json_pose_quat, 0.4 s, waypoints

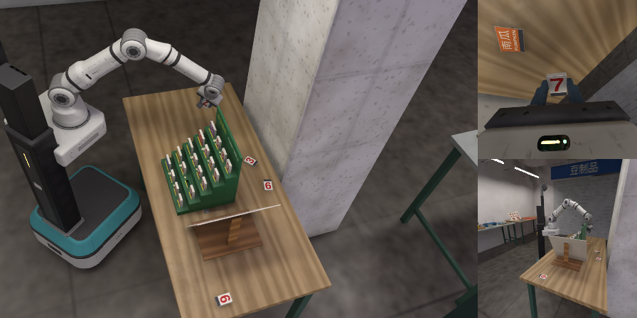R 483 -447 163, 29 35 -89, -12 94 33, 37. Base. Camera -804 -1233 1572, 59 26 -77, 52 -85 11
{"arm": {"position": [0.483, -0.447, 0.163], "rotation": [0.157, -0.034, 0.971, 0.176], "gripper": 0.037}, "base": [0.000, 0.000, 0.000]}

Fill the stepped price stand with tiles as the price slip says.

{"arm": {"position": [0.390, -0.434, 0.212], "rotation": [0.208, 0.252, 0.894, 0.305], "gripper": 0.001}, "base": [0.000, 0.000, -0.001]}
